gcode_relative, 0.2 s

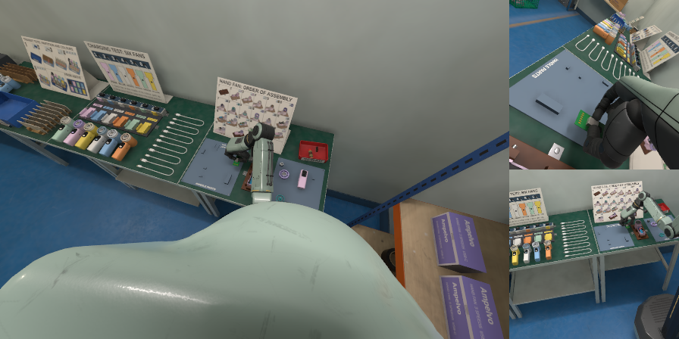R 547 265 866, 1 -1 -100, 3 100 -1, 2, tips 22 41 128, 25 69 130, 8 54 76, -13 52 68. Base. Head 19 60. Camera 94 22 1649, 47 16 -87, 32 -95 0

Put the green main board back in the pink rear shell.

G91 G1 X-15.8 Y-26.5 Z12.6 A-1.6 B0.3 C0.0 S0.0
